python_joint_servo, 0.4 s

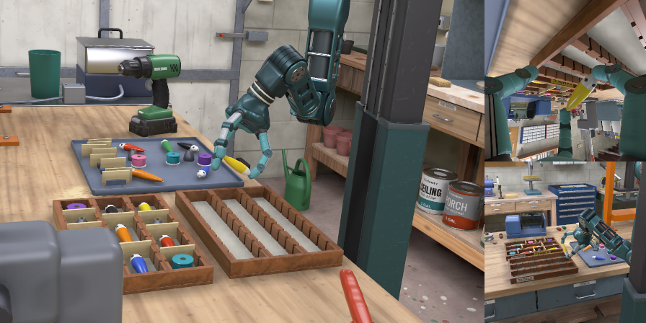R joints -56 -5 132 -35 -108 -61, 330 260 91, 37 53 -76, -46 82 35, 83, tips 0 -49 152, 43 25 153, -44 25 153. Torso joints 770. Base. Camera 538 1486 490, -18 -94 -30, -98 16 8
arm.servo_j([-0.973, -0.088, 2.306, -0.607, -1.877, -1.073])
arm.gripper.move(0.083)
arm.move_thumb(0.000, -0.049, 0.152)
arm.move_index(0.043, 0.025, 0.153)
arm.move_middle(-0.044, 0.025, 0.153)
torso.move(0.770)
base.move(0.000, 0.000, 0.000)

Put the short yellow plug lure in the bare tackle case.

arm.servo_j([-1.168, -0.035, 2.232, -0.845, -1.768, -1.547])
arm.gripper.move(0.068)
arm.move_thumb(0.000, -0.050, 0.152)
arm.move_index(0.037, 0.021, 0.152)
arm.move_middle(-0.037, 0.022, 0.152)
